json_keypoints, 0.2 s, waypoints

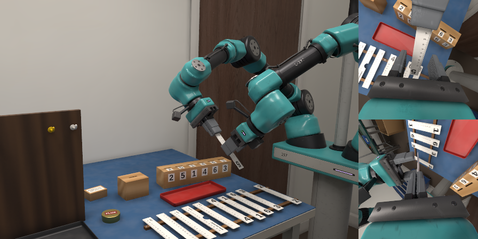R 735 -14 199, -18 69 -70, 15 -69 -71, 1. L 716 48 157, 21 -67 -71, -96 -26 -3, 51. Camera 1445 767 434, -58 -79 -19, -81 59 1
{"right": {"points": [756.9, -96.7, 283.6, 733.8, -7.1, 206.4, 736.9, -21.5, 191.6]}, "left": {"points": [691.5, 128.9, 242.4, 682.0, 39.1, 156.0, 750.2, 57.6, 158.1]}}

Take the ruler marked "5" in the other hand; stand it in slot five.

{"right": {"points": [760.9, -102.2, 294.8, 742.1, -19.4, 209.4, 744.7, -34.5, 196.5]}, "left": {"points": [687.7, 140.7, 254.6, 661.2, 46.1, 167.7, 763.6, 74.1, 170.9]}}
